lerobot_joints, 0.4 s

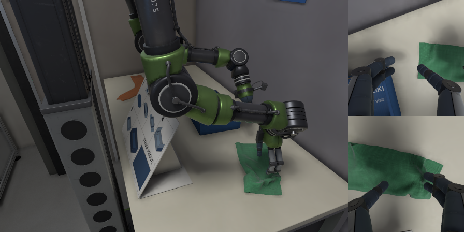R joints 7 1 75 41 -76 81, 458 -200 61, 2 -1 -100, -16 -99 1, 70, tips 0 -44 145, 12 43 147, -12 43 147. L joints -18 8 74 41 -72 69, 525 5 115, 32 -8 -94, -38 -92 -5, 44, tips 0 31 146, 12 -30 147, -12 -30 147. Torso joints 842. Base. Camera 0 -667 625, 23 81 -53, 95 -30 -4
{"right_j1.pos": 7.3, "right_j2.pos": 0.5, "right_j3.pos": 74.8, "right_j4.pos": 40.7, "right_j5.pos": -76.4, "right_j6.pos": 81.2, "right_grip.pos": 55, "right_thumb_x.pos": 0.0, "right_thumb_y.pos": -44.0, "right_thumb_z.pos": 145.3, "right_index_x.pos": 11.5, "right_index_y.pos": 42.6, "right_index_z.pos": 146.6, "right_middle_x.pos": -11.5, "right_middle_y.pos": 43.0, "right_middle_z.pos": 146.8, "left_j1.pos": -18.4, "left_j2.pos": 7.6, "left_j3.pos": 74.2, "left_j4.pos": 40.8, "left_j5.pos": -71.7, "left_j6.pos": 68.6, "left_grip.pos": 35, "left_thumb_x.pos": 0.0, "left_thumb_y.pos": 31.3, "left_thumb_z.pos": 145.8, "left_index_x.pos": 11.5, "left_index_y.pos": -29.9, "left_index_z.pos": 147.2, "left_middle_x.pos": -11.5, "left_middle_y.pos": -29.8, "left_middle_z.pos": 146.6, "t1.pos": 841.9, "forward.pos": 0.0, "left.pos": 0.0, "turn_left.pos": 0.0}

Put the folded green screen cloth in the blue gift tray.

{"right_j1.pos": 2.7, "right_j2.pos": 2.3, "right_j3.pos": 67.1, "right_j4.pos": 43.7, "right_j5.pos": -64.5, "right_j6.pos": 87.9, "right_grip.pos": 56, "right_thumb_x.pos": 0.0, "right_thumb_y.pos": -44.3, "right_thumb_z.pos": 145.3, "right_index_x.pos": 11.5, "right_index_y.pos": 43.0, "right_index_z.pos": 146.6, "right_middle_x.pos": -11.5, "right_middle_y.pos": 43.4, "right_middle_z.pos": 146.8, "left_j1.pos": -14.0, "left_j2.pos": 3.4, "left_j3.pos": 82.3, "left_j4.pos": 38.3, "left_j5.pos": -76.6, "left_j6.pos": 70.8, "left_grip.pos": 35, "left_thumb_x.pos": 0.0, "left_thumb_y.pos": 31.2, "left_thumb_z.pos": 145.8, "left_index_x.pos": 11.5, "left_index_y.pos": -30.0, "left_index_z.pos": 147.1, "left_middle_x.pos": -11.5, "left_middle_y.pos": -30.8, "left_middle_z.pos": 146.8, "t1.pos": 841.8, "forward.pos": 0.0, "left.pos": -0.1, "turn_left.pos": 0.0}
